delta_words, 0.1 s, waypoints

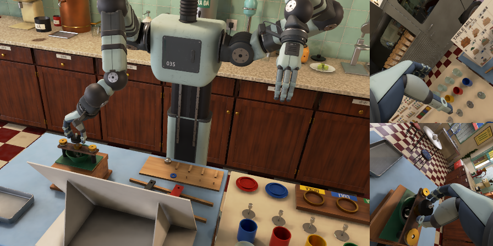R -320 591 883, 0 100 1, -86 -1 51, 44, tips 13 11 105, 20 67 105, 5 67 106, -8 34 55. L 261 331 762, 0 100 0, 25 0 97, 81, tips 13 10 103, 18 -89 104, 3 -89 105, -11 -90 102. Base. Camera 776, 3 51 86, 100 -6 0

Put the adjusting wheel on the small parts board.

R away 1 cw 27 tipleft 1 open 1t500500500i500501501r500500500 L right 1 B499499500
